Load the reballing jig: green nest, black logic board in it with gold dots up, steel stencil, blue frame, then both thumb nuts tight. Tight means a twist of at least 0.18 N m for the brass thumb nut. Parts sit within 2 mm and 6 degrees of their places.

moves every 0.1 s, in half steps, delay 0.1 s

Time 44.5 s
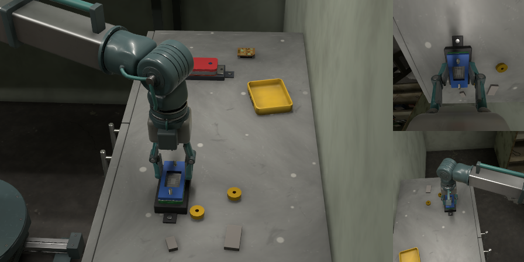C540 R484679436500600500600500492043e462622449

hold
hold
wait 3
R502488500
R506476497500498500484
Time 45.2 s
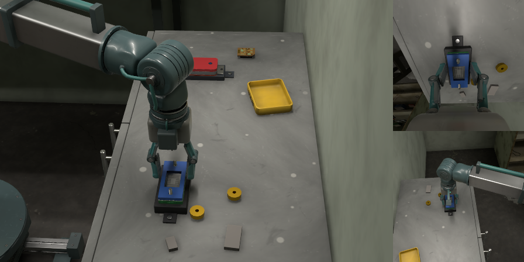C540 R484679436500600500600500492051e462622449

R523462492500490500500
R547458487500480500500
R574464481500466500500
R593478476500458500500
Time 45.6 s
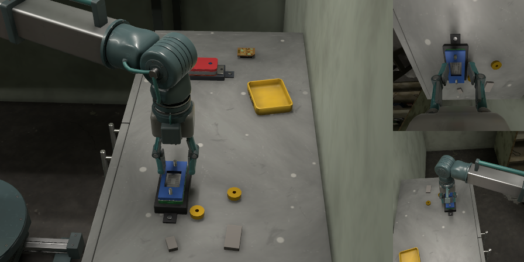C540 R485675436500600500600500495043e465618448

R607494471500452500500
R609508471500452500500
R597528475500458500500
R578546480500466500500
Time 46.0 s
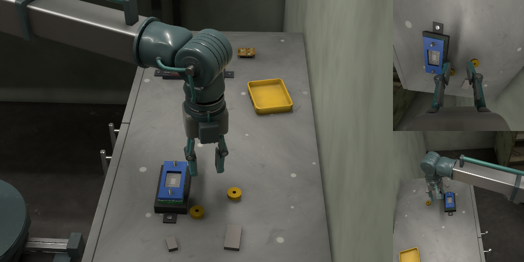C540 R501672432500600500598500519035e479616444

R550550486500476500500
R529546491
R512530496
hold
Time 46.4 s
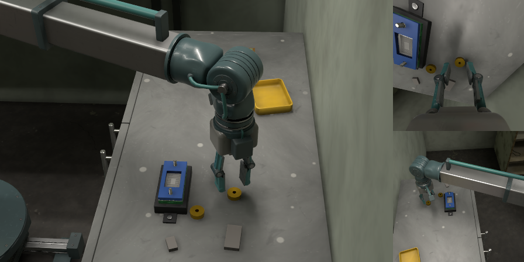C540 R511679429499600500594501534035e490622441

hold
hold
R500502500
hold
hold
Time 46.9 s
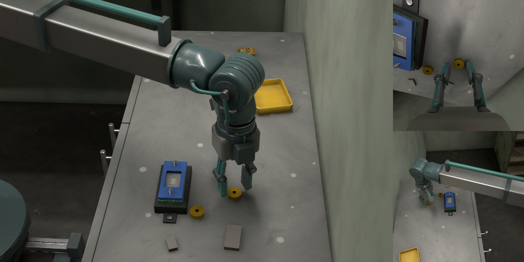C540 R512681429500600500594500535035e490623441

R500508500
R500516500
R500524500
R500526500
R500522500
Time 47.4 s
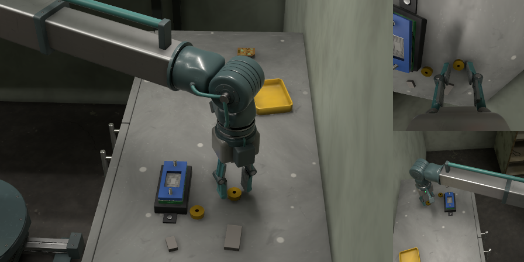C540 R512683429500600500594500535035e490625441

R500516500500500500481
hold
hold
hold
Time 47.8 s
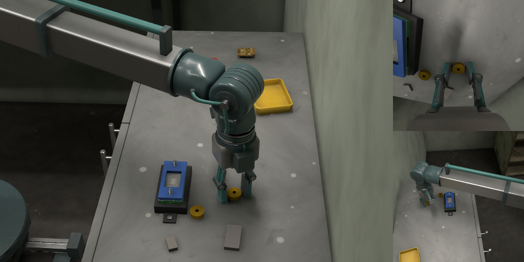C540 R512686429500600500594500535033e490628441

hold
hold
hold
R500488500
R500472500
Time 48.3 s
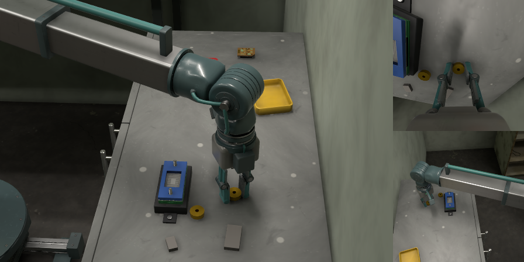C540 R512686429500600500594500535025e490628441

R494448503500498500500
R483428509500492500500
R455426521500480500500
R424434534500468500500
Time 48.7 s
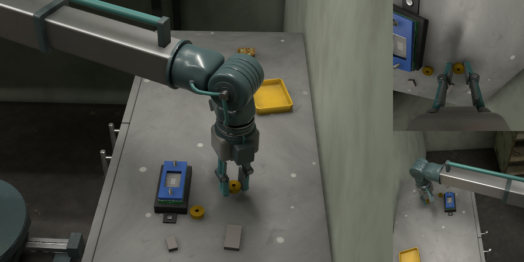C540 R511680429500600500593500536025e489622441

R400454546500458500500
R388476550500454500500
R394492549500456500500
R407500543500460500500
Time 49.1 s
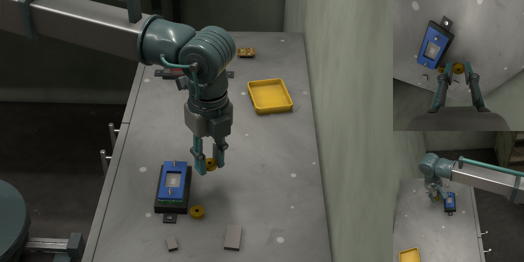C540 R498672435500600500585500553025e476615447

R432504533500470500500
R453508521500478500500
R474508512
R487506506
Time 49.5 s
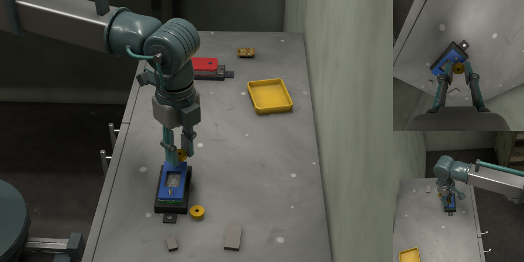C540 R486672441500600500574500568025e464615453

R494504503
hold
hold
hold
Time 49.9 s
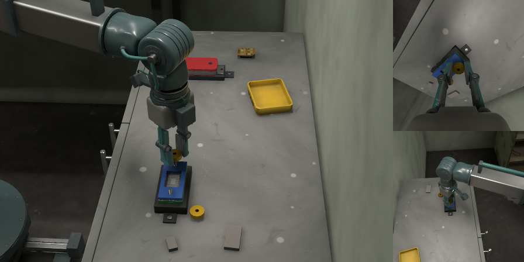C540 R484673441500600500572500570025e462616454

hold
R500508500
R498514500
R498518500
R498518500
R500516500
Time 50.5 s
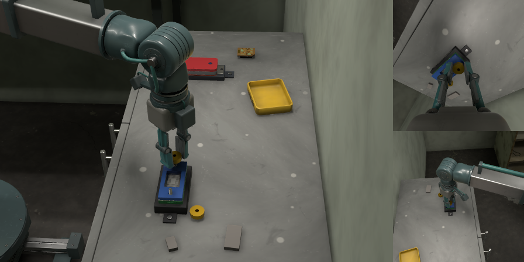C540 R484674442500600500572500570025e462617454

R500512500
R500508500
hold
hold
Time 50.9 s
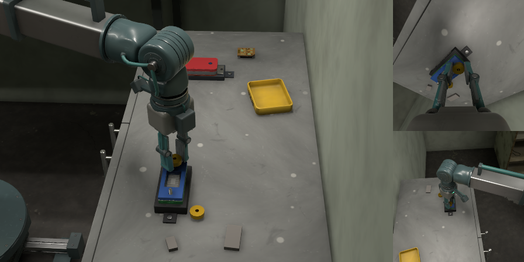C540 R484676442500600500572500570025e462619454

R500506500500546500500
R500506500500592500500
R500506500500630500500
R500506500502646500500
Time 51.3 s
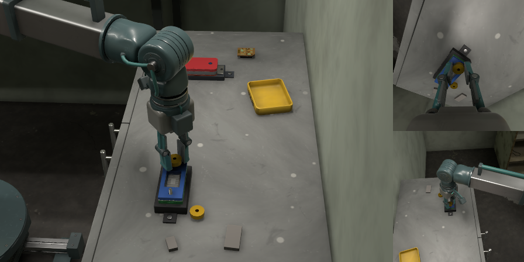C540 R484676442500600500587500549025e462619454

R500506500502654500500
R500504500502656500500
R500504500500658502500
R500504500500658502500
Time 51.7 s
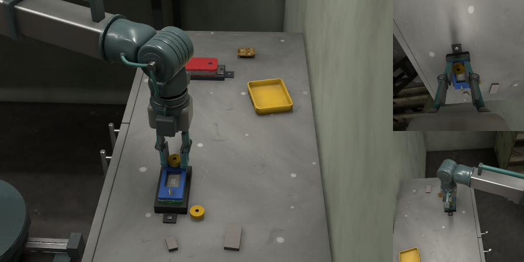C540 R484676442501600500596499473025e462619454

R500504500500658502500
R500504500500658500500
R500504500500658500500
R500504500500658500500
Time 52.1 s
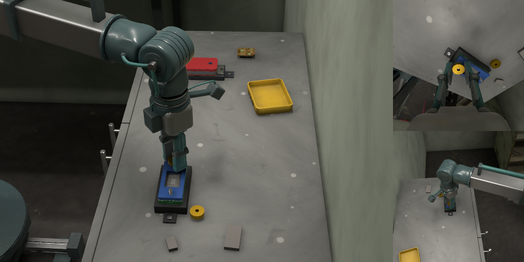C540 R484676442500600500545500411025e462619454

R500504500502658500500
R500504500502658500500
R500504500502658500500
R500504500500658500500
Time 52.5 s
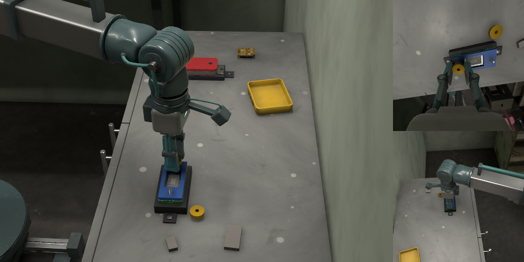C540 R484676442500600500465500406025e462619454

R500504500500658500500
R500504500500658500500
R500504500502658500500
R500504500502658500500
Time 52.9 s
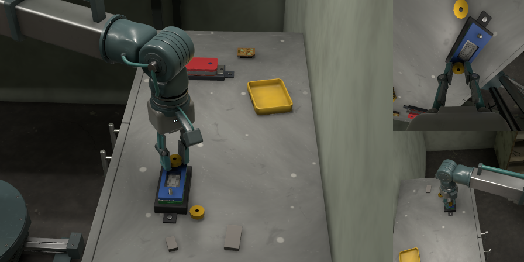C540 R484676442500600500408500462025e462619454

R500504500500658500500
R500504500500658500500
R500504500500658500500
R500504500500656500500
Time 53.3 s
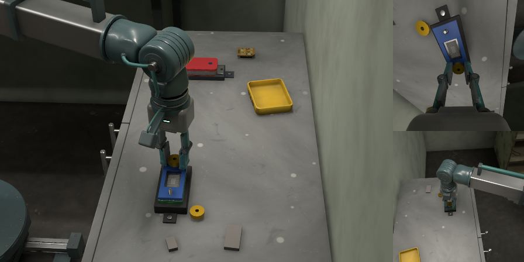C540 R484676442500600500409500542025e462619454

R500504500500656500500
R500504500500658500500
R500504500500658500500
R500504500500650500510
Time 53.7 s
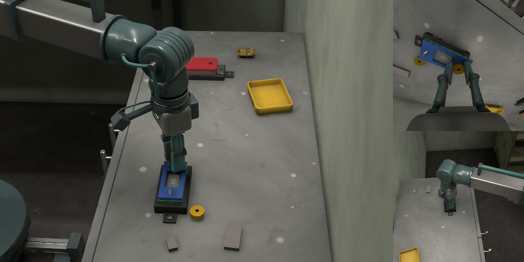C540 R484676442500600500469500595025e462619454

R500504500500612500508
R500504500500568500500
hold
hold
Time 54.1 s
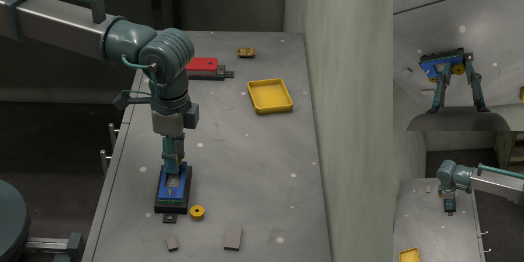C540 R484677442500600500525500597033e462620454

hold
hold
hold
R500498500500454500500
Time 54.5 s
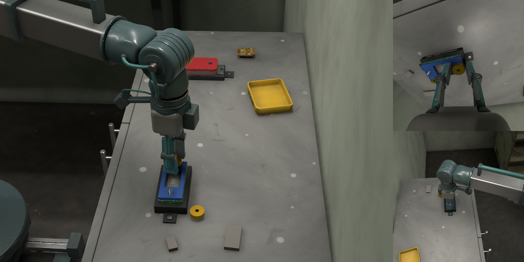C540 R484677442500600500528500596033e462620454

R500500500500408500500
R500500500500368500500
R500500500500352500500
R500500500500346500500
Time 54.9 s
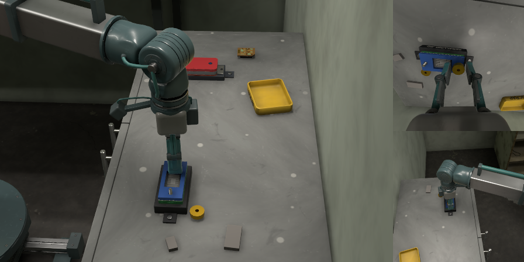C540 R484677442500600500484500599033e462619454

R500500500500342500500
R500500500500342500500
R500500500500342500500
R500500500500342500500
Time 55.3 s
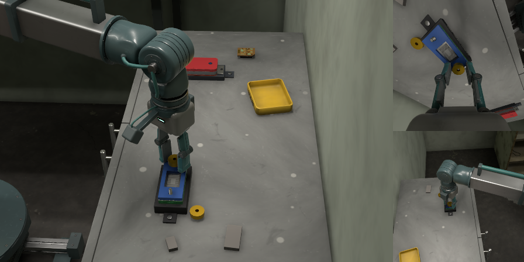C540 R484677442500600500416500555033e462619454

R500500500500342500500
R500500500500342500500
R500500500500342500500
R500500500500342500500
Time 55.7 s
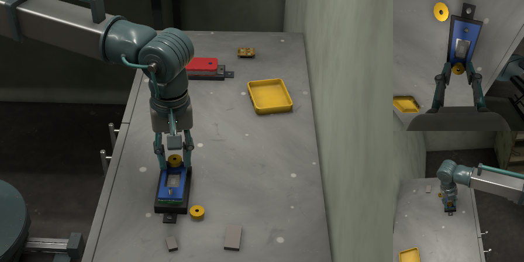C540 R484677442500600500403500475033e462619454

R500500500500342500500
R500500500500342500500
R500500500500342500500
R500500500500342500500
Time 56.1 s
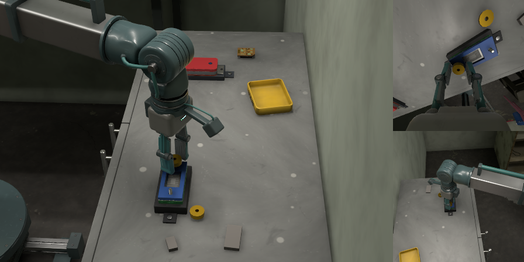C540 R484677442500600500453500412033e462619454

R500500500500342500500
R500500500500342500500
R500500500500342500500
R500500500500342500500
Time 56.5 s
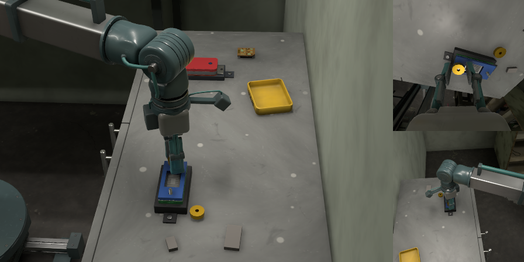C540 R484677442500600500534500406033e462619454

R500500500500342500500
R500500500500342500500
R500500500500342500500
R500500500500342498500
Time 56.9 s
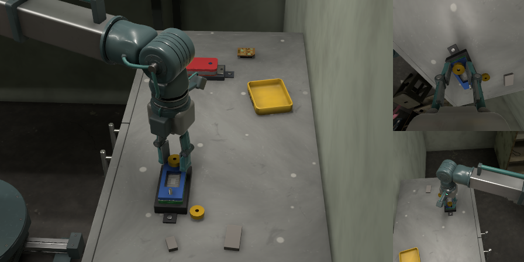C540 R484677442500600500592500462033e462619454

R500500500500342498500
R500500500500342498500
R500500500500350500484
R500500500500386500500
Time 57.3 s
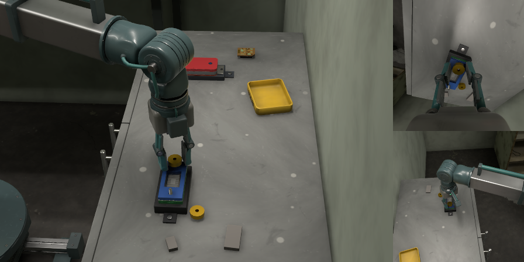C540 R484677442500600500594500533033e462619454

R500500500500438500500
R500500500500512500500
R500500500500578500500
R500500500500624500500
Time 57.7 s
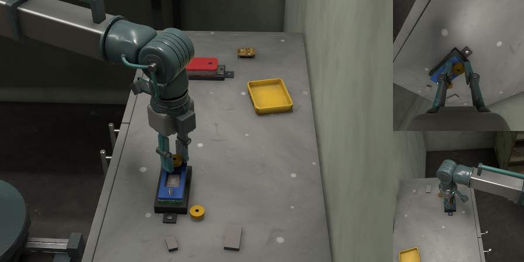C540 R484677442500600500574500567025e462619454

R500500500500646500500
R500500500500654500500
R500500500500658500500
R500500500500658500500
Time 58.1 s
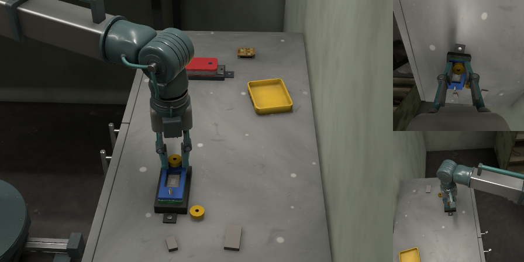C540 R484677442500600500600500499025e462619454

R500500500500658500500
R500500500500658500500
R500500500500658500500
R500500500500660500500
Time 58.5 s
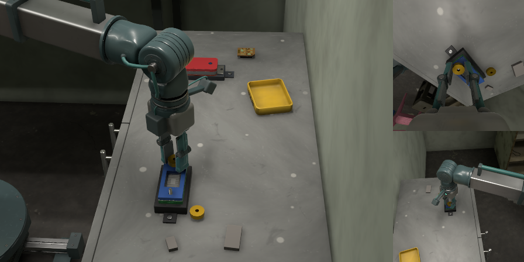C540 R484677442500600500567500425025e462619454

R500500500500660500500
R500500500500660500500
R500500500500658500500
R500500500500658500500
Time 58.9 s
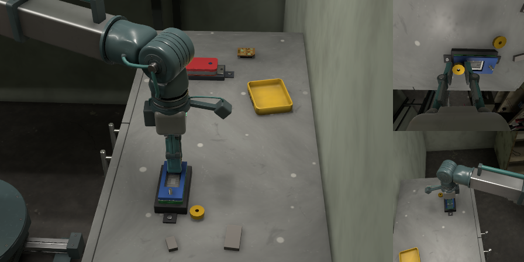C540 R484677442500600500489500401025e462620454

R500500500500658500500
R500500500500658500500
R500500500500658500500
R500500500500658500500
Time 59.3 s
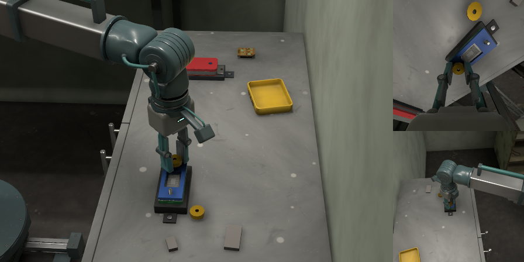C540 R484677442500600500419500441025e462620454

R500500500500660500500
R500500500500660500500
R500500500500660500500
R500500500500658500500
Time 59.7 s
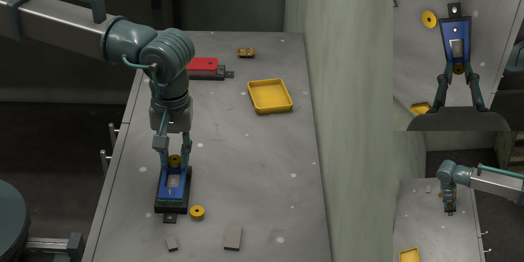C540 R484677442500600500401500511025e462620454

R500498500500658500500
R500498500500658500500
R500498500500658500500
R500498500500658500500
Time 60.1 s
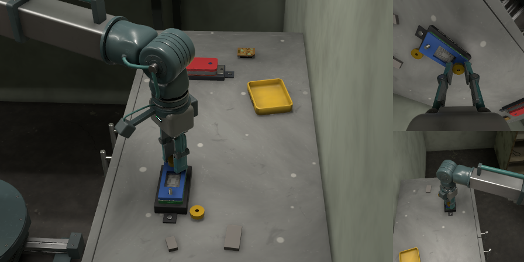C540 R484677442500600500450500586025e462620454

R500498500500652500510
R500498500500612500508
R500498500500568500500
hold
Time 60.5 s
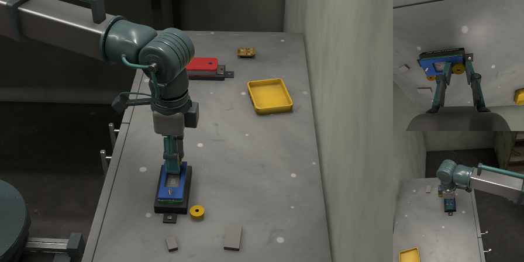C540 R484677442500600500520500598034e462619454

hold
hold
hold
hold
R500500500500454500500
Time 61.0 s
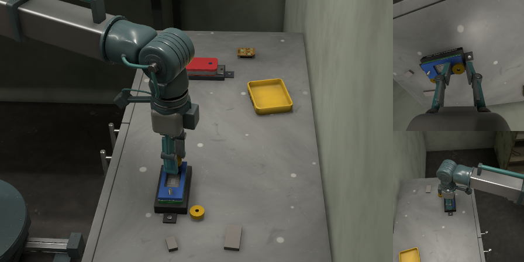C540 R484677442500600500528500596033e462619454

R500500500500406500500
R500500500500368500500
R500500500500352500500
R500500500500346500500
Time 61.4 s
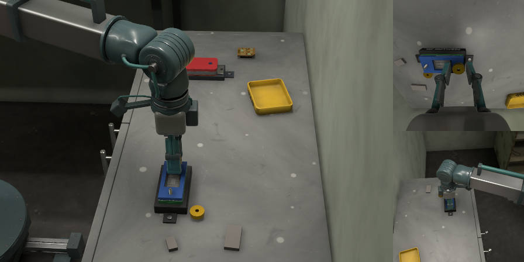C540 R484677442500600500493500600033e462619454

R500500500500342500500
R500500500500342500500
R500500500500342500500
R500500500500342500500
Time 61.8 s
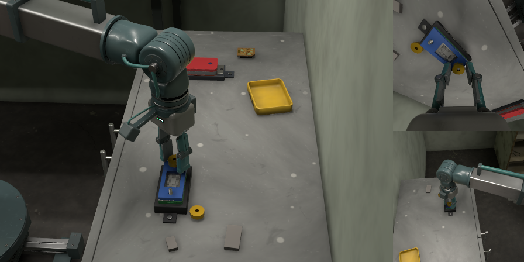C540 R484677442500600500423500563033e462619454

R500500500500342500500
R500500500500342500500
R500500500500342500500
R500500500500342500500
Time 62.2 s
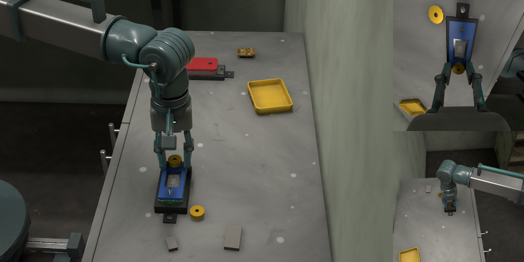C540 R484677442500600500400500496033e462619454

R500500500500342500500
R500500500500342500500
R500500500500342500500
R500500500500342500500
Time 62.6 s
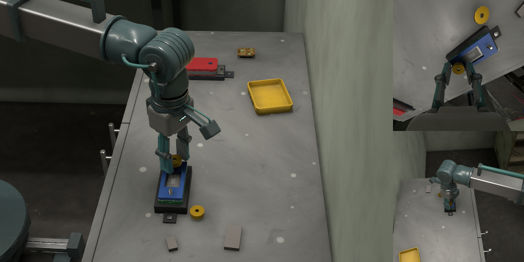C540 R484677442500600500444500417033e462619454

R500500500500342500500
R500500500500342500500
R500500500500342500500
R500500500500342500500
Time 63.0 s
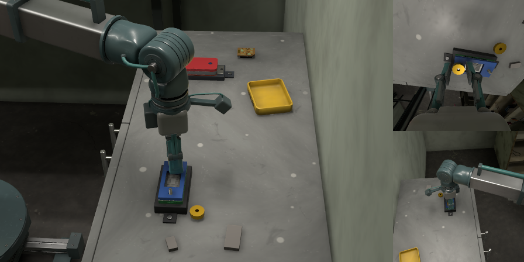C540 R484677442500600500514500401033e462619454

R500500500500342500500
R500500500500342500500
R500500500500342500500
R500500500500342500500
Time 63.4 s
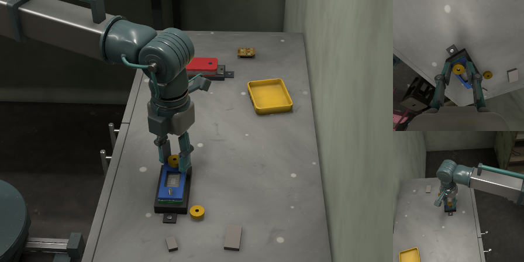C540 R484677442500600500588500452033e462619454

R500500500500342500500
R500500500500342500500
R500500500500350500483
R500500500500386500500
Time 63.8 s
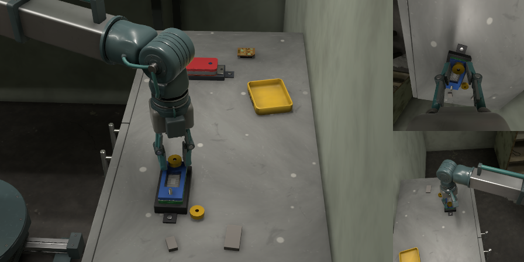C540 R484677442500600500594500533033e462619454

R500500500500436500500
R500500500500512500500
R500500500500578500500
R500500500500626500500
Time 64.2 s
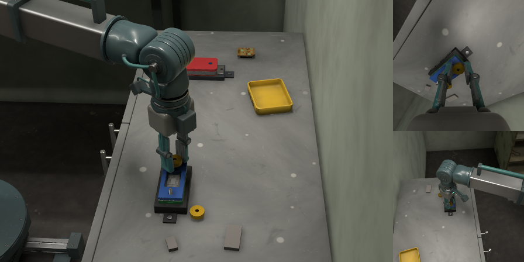C540 R484677442500600500571500571026e462619454

R500500500500648500500
R500500500500654500500
R500500500500656500500
R500500500500658500500
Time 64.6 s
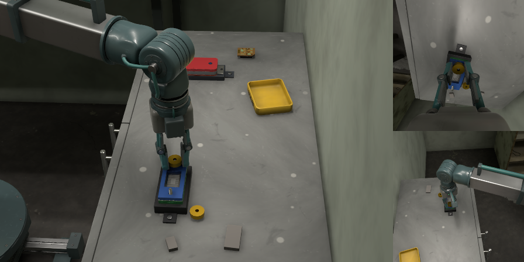C540 R484677442500600500600500509025e462619454

R500500500500658500500
R500500500500658500500
R500500500500658500500
R500500500500660500500
